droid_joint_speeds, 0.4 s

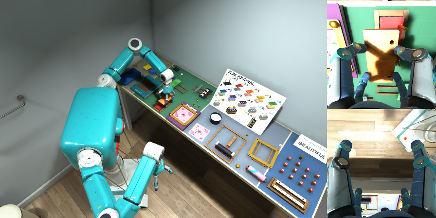R joints 90 84 -56 123 115 -101 -27, 352 -300 248, 1 -1 -100, 0 100 -1, 126, tips 0 -73 123, 72 0 123, 0 72 123, -72 0 123. L joints 104 78 -108 111 -76 68 -134, 435 337 89, -1 0 -100, -100 1 1, 69, tips 0 39 123, 43 0 123, 0 -43 124, -42 0 123. Torso joints 367. Base. Camera 379 -676 1194, 2 63 -77, 100 -4 -1

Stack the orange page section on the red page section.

[0.00, 0.00, 0.00, 0.00, 0.00, 0.00, 0.00, 0.00, 0.000, 0.000, 0.000, 0.000, 0.000, 0.000, 0.000, 0.000, 0.000, 0.000, 0.000, 0.000, 0.01, 0.17, -0.01, 0.27, -0.10, -0.02, 0.11, 0.57, 0.000, 0.000, 0.000, 0.000, 0.000, 0.000, 0.000, 0.000, 0.000, 0.000, 0.000, 0.000, 0.000, 0.000, 0.000, 0.000]
